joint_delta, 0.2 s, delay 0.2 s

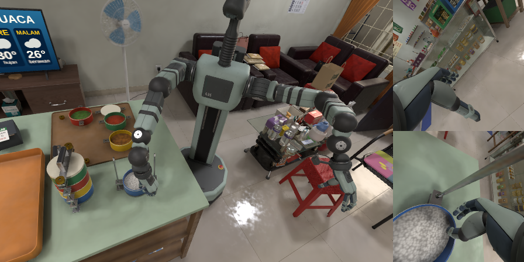R joints 104 1 7 45 -10 -54 -76, 634 -164 46, 2 -40 -92, 11 91 -39, 28, tips 12 20 104, 20 60 105, 5 60 105, -8 34 55. L joints 130 64 61 80 75 17 -41, 540 519 227, 5 3 -100, -76 -65 -5, 81, tips 13 10 103, 18 -89 104, 3 -89 105, -11 -90 102. Torso joints 677. Base. Camera 1041 43 810, -74 -8 -67, -24 96 15

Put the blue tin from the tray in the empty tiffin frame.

R520501495542497522501501t500499500i500500500m500500500r500500500 L500501500501500500500500 B500500500
